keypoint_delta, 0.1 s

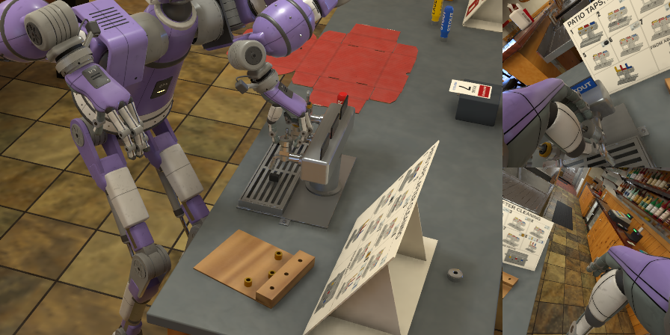R -198 787 1235, 13 99 -4, 76 -12 -64, 96, tips 15 -12 123, 21 106 124, 4 106 125, -13 107 122. L 124 1030 1632, -1 100 -2, -99 0 15, 34, tips 15 -22 125, 24 -71 125, 7 -71 125, -10 -41 66. Base. Camera 1212, 2 56 83, 100 -4 0

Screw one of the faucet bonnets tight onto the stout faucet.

R500500500 L499501500511500476496499528t500498500m500500500r500500500 B500500500
